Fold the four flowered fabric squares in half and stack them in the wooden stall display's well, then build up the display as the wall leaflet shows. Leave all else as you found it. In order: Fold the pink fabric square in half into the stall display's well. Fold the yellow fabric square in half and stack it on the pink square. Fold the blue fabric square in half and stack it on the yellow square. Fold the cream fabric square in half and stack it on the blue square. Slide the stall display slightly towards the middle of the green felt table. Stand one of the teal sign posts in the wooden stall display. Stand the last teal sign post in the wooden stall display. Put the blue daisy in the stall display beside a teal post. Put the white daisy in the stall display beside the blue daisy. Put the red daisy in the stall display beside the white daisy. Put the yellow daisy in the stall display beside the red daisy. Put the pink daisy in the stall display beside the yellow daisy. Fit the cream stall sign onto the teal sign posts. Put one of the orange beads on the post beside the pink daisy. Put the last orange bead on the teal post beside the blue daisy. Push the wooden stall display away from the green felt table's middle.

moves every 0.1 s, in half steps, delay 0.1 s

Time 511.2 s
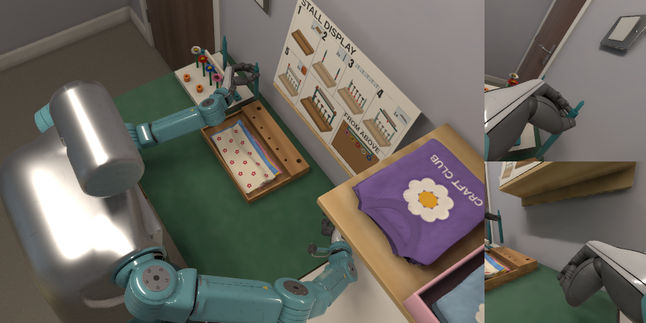C559 R568829398468567567565463567000t521544580i518547624m506544575e528762315 L516796508589520541542501409010t514466624i521441626m504442625e416803446

L536500439500508500500
L536500439500508500500
L536500439500506502500
L538498438500506502500
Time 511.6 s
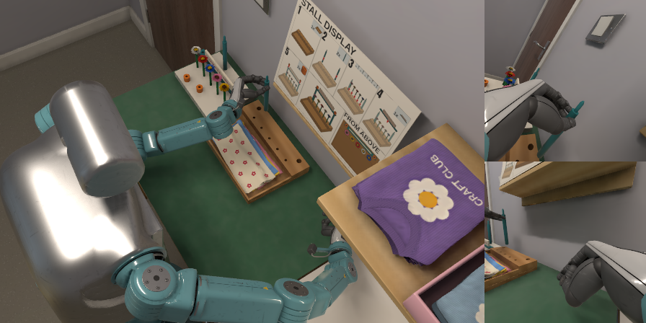C559 R568829398468567567565463567000t521544580i518547624m506544575e528762314 L523797495591521537537501407010t514466624i521441626m504442625e421803440

L536500439500506500500
L536502439500508500500e522494478
L536502439500508502500e522492488
L538502438500506502500e526488497
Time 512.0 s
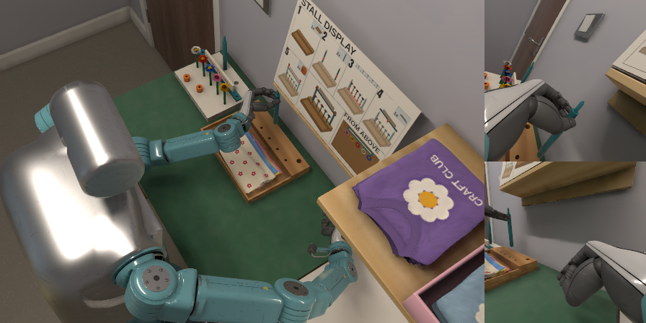C559 R568829398468567567565463567000t521544580i518547624m506544575e528762315 L531797482592522533533502406010t514466624i521441626m505442625e426803434

L538504438500506502500e526486499
L536504441500506500500e527484505
L535504443500506500500e528482511
L533506447500506502500e531480513
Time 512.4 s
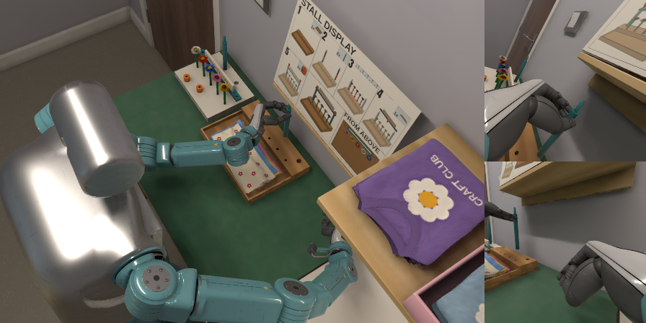C559 R568829398468567567565463567000t521544580i518547624m506544575e528762315 L539797469593522529529503404010t514466624i521441626m505442625e431800434

L530506452498506502500e528478509
L525506457498506502500e525480504
L522506462e525482502
L520508466500504500500e523482502
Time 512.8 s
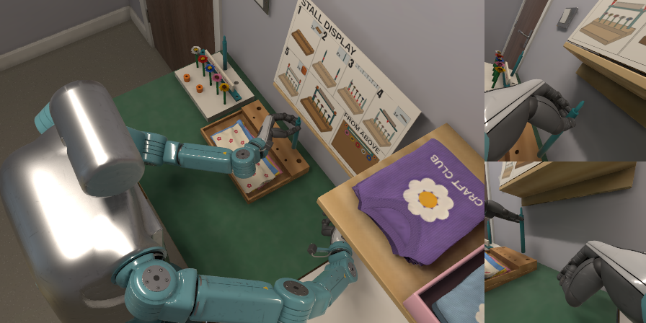C559 R568829398468567567565463567000t521544580i518547624m506544575e528762315 L545798458594523525525503403010t514466624i521441626m505442625e437796436

L517508473e520484500
L513508479e516488497
L509506484e512492498
L508504488e510492500
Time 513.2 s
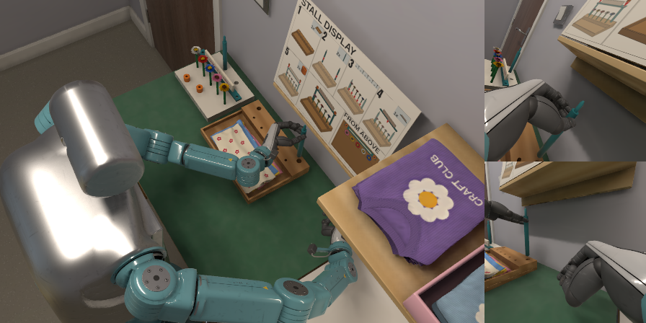C559 R568829398468567567565463567000t521544580i518547624m506544575e528762315 L549800452594523524524503403010t514466624i521441626m505442625e442792436

hold
L502502498500502502500
L500500500t503485495
L500500500500500500500
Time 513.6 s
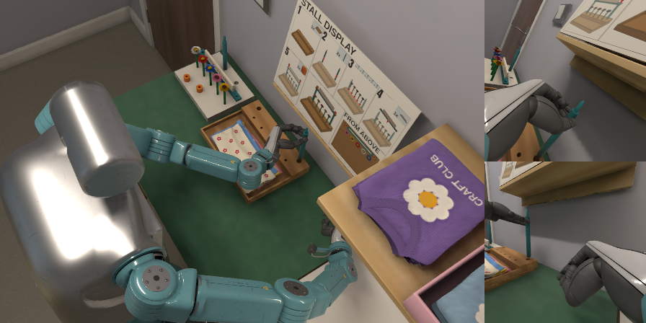C559 R568829398468567567565463567000t521544580i518547624m506544575e528762315 L550801451594524523523503403010t514466624i521441626m505442625e443791436

hold
hold
hold
hold
L498500500498500500500e501496508
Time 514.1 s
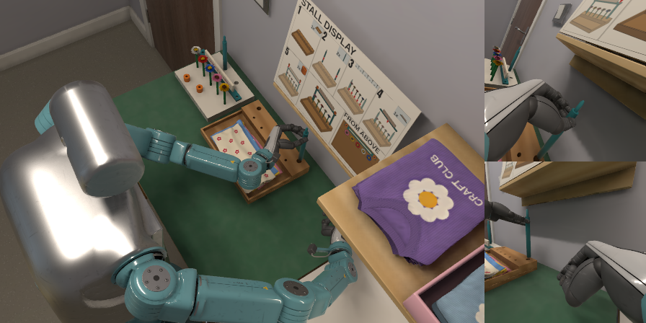C559 R568829398468567567565463567000t521544580i518547624m506544575e528762315 L550801451594524523523503403010t515466624i521441626m505442625e443791436

Le502494512
L498502500498500502500
L498504500496500503500e504494509
L498504500496500503500e504492511
